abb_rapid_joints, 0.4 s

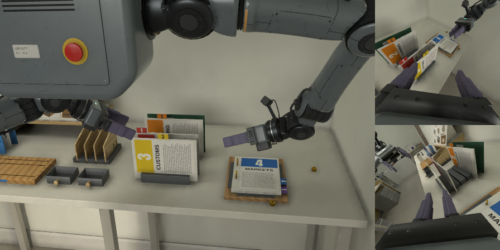R joints 29 86 -84 105 -8 48 -129, 294 -304 170, 16 92 -37, 90 -29 -33, 26. L joints -38 18 -22 144 -39 -44 -171, 224 -16 238, 39 -73 -56, -88 -47 0, 94. Torso joints 525. Base. Camera -711 -369 673, 90 17 -41, 17 -98 -4
T_ROB_R: MoveAbsJ [28.8,86.0,-84.1,105.0,-7.5,47.6,-129.1], vmax, fine, tool0;
T_ROB_R: g_MoveTo 26.2;
T_ROB_L: MoveAbsJ [-37.7,18.2,-22.0,143.6,-39.4,-44.1,-170.7], vmax, fine, tool0;
T_ROB_L: g_MoveTo 94.0;
Set_torso [525.2];
Set_base [0.0,0.0,0.0];

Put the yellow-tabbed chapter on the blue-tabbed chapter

T_ROB_R: MoveAbsJ [36.4,84.3,-80.0,111.3,-25.4,36.1,-144.1], vmax, fine, tool0;
T_ROB_L: MoveAbsJ [-37.7,18.2,-22.0,143.6,-39.5,-44.2,-170.6], vmax, fine, tool0;
Set_base [0.0,0.2,0.0];
